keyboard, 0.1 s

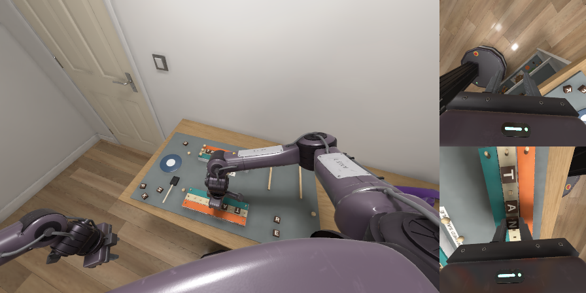R -3 700 247, 1 100 0, -29 0 -96, 25. L -381 666 70, 0 100 -1, -35 1 94, 47. Base. Head -14 50. Camera 1576, 0 77 64, 100 0 0

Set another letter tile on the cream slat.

R> x25
